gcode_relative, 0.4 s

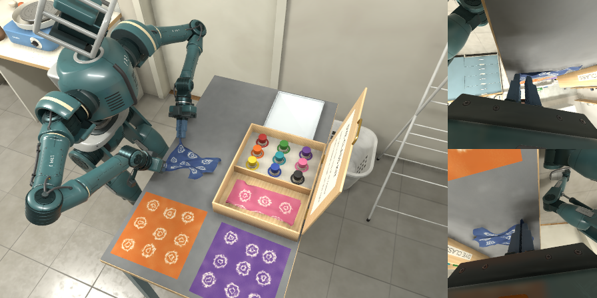R 297 -126 29, 12 44 -89, -99 -2 -15, 2. L 289 53 26, 23 -78 -58, 94 2 34, 12. Base. Camera 845 -687 1091, -27 55 -79, 92 39 -5

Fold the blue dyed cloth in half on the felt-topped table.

T1 G91 G1 X0.0 Y0.0 Z0.0 A0.0 B0.0 C0.0 S21.8
T2 G91 G1 X0.0 Y0.0 Z0.0 A0.0 B0.0 C0.0 S21.7
